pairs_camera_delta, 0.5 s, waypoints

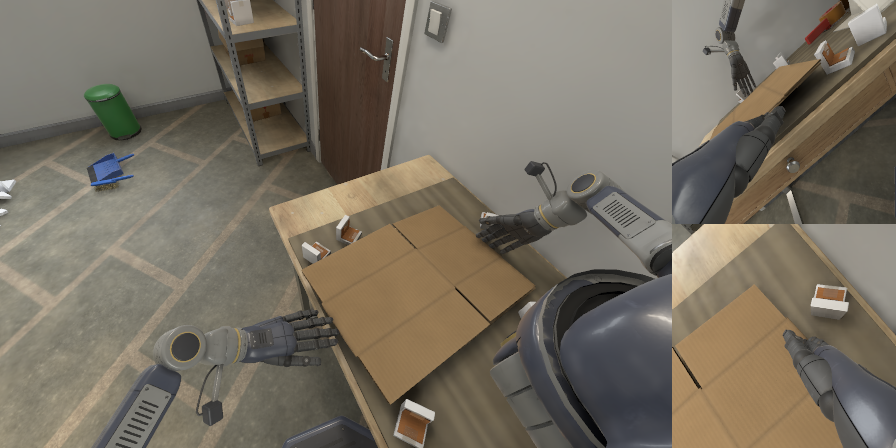R 358 55 725, -74 63 22, 25 -4 97, 30, tips 55 104 74, 26 140 102, 5 157 97, -18 147 94, -40 124 84. L -88 279 632, 27 55 79, -92 40 4, 26, tips 55 -103 75, 26 -141 101, 7 -148 108, -18 -145 97, -40 -123 85. Base. Head -20 50. Camera 680, 0 -64 -77

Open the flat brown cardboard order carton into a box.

R: position x=-33 y=+21 z=-10 rotation rx=-2.5 ry=-2.6 rz=+1.0 grip=-13 index index_x=+1 index_y=+3 index_z=-4 middle middle_x=-3 middle_y=-8 middle_z=+9 ring ring_x=-2 ring_y=-6 ring_z=+8 little little_x=+0 little_y=-1 little_z=+0 | L: position x=-12 y=-21 z=-39 rotation rx=-0.4 ry=-0.6 rz=+0.1 grip=+5 thumb thumb_x=+0 thumb_y=+0 thumb_z=+0 index index_x=+0 index_y=-2 index_z=-3 middle middle_x=-8 middle_y=-11 middle_z=-15 little little_x=+0 little_y=+0 little_z=+0 | base forward=+0 left=+0 turn_left=+0.0 | head pan=-0.1 tilt=+0.0
